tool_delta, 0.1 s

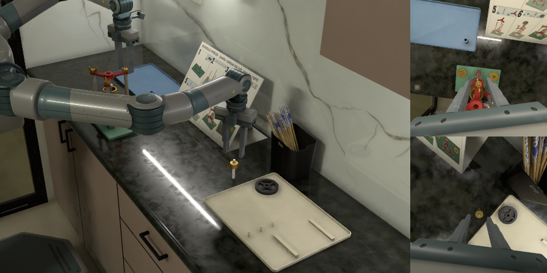R 110 1025 1588, 0 100 0, 88 1 -47, 47. L -299 917 2014, 0 100 1, 75 0 -66, 49. Base. Camera 1140, 1 52 85, 100 -1 0

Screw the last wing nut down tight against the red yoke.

R500500500 L499500500501500425500 B500500500
